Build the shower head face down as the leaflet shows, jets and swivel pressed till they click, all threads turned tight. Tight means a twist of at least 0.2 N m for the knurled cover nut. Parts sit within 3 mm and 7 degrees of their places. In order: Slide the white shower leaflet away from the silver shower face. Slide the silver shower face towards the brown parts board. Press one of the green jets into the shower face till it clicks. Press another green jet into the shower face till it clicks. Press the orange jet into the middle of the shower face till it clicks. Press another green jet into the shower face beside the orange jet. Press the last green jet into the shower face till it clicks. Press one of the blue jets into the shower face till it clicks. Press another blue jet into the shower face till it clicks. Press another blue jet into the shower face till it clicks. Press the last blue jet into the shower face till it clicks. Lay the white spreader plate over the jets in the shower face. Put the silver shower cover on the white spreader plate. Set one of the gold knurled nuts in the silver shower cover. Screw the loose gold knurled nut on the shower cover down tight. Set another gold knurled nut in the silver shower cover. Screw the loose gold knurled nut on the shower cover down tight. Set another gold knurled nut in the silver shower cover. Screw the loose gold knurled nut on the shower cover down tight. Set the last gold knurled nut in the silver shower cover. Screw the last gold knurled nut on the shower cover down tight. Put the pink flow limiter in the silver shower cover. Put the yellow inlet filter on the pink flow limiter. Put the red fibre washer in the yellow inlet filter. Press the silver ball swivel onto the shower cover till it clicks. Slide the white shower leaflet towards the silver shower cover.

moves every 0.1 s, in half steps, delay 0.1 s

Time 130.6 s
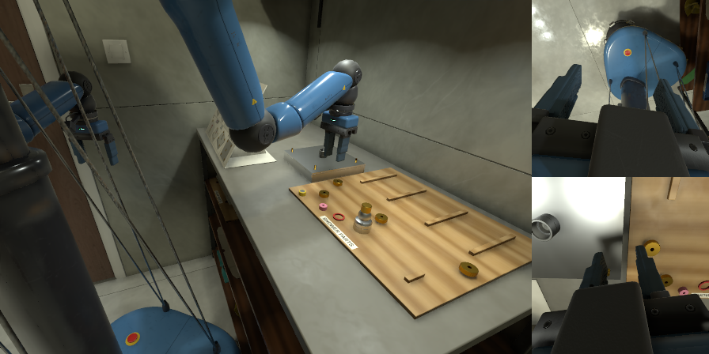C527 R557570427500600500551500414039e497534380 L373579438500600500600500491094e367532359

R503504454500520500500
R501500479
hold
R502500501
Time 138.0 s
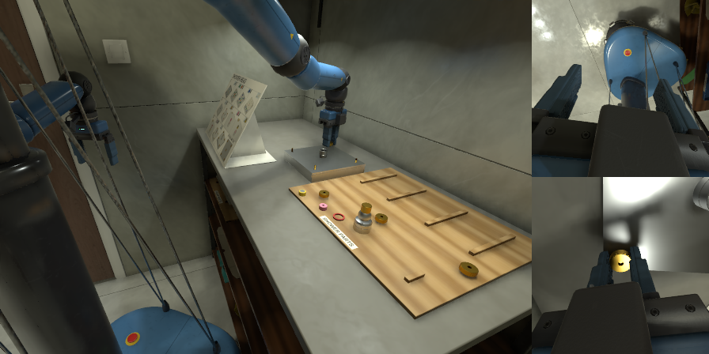C527 R566578480500600500408500460025e518499419 L373579438500600500600500491094e367532359

R500500500498616499500
R500500500498606499510
R501500498500566500509
hold
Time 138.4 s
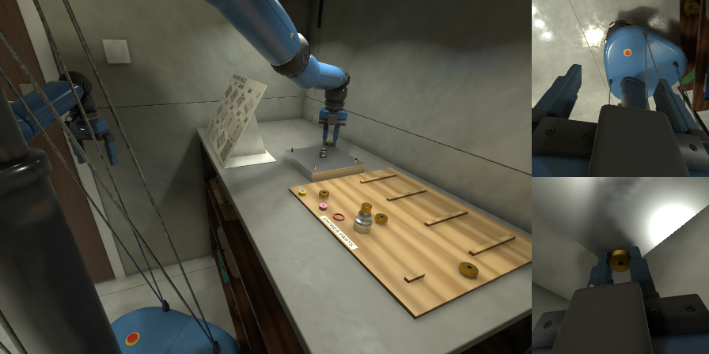C527 R566578480500600500408500539025e518499419 L373579438500600500600500491094e367532359

hold
R500500500500500500500
hold
R500500500500492500500
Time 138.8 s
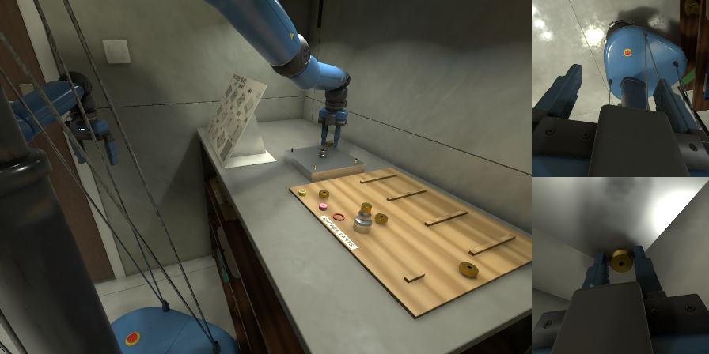C527 R566578480500600500410500543035e518499419 L373579438500600500600500491094e367532359

R500500500500454500500
R500502500500412500500
R500502500500394500500
R500500500500392500500
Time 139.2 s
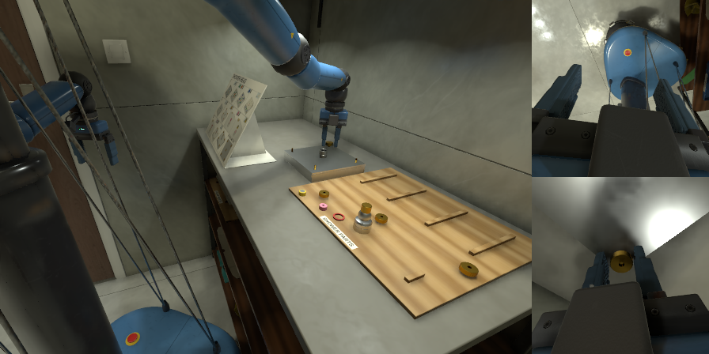C527 R566579480500600500400500509035e518498420 L373579438500600500600500491094e367532359

R500498500500392500500
R500498500500392500500
R498500499500392500500
R498500499500390500500
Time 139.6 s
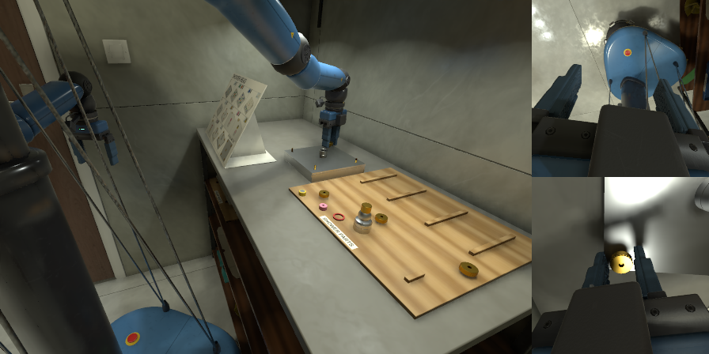C527 R566578480500600500434500425035e518499420 L373579438500600500600500491094e367532359

R500500500500390500500
R500500500500392500500
R500500500500392500500
R500500500500392500500
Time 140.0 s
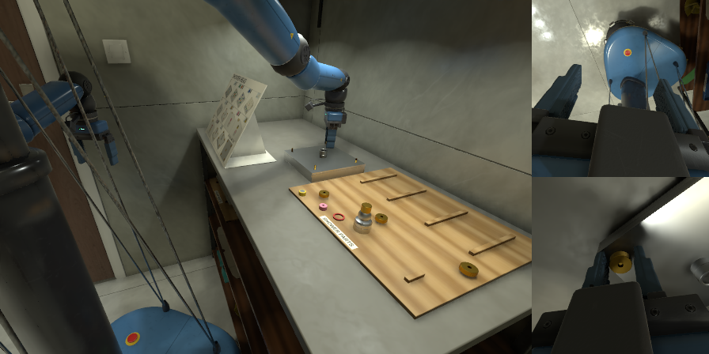C527 R566579480500600500511500401035e518499419 L373579438500600500600500491094e367532359

R500498500500392500500
R500498500500392500500
R500500500500392500500
R500500500500390500500
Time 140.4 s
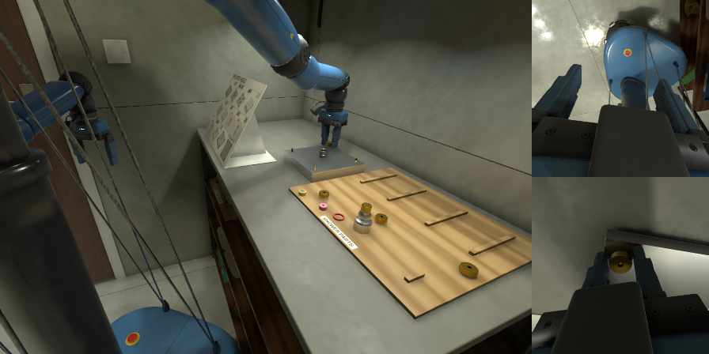C527 R566579480500600500574500433035e518499419 L373579438500600500600500491094e367532359

R500498500500390500500
R498498499500392500500
R500500500500392500500
R500500500500392500500
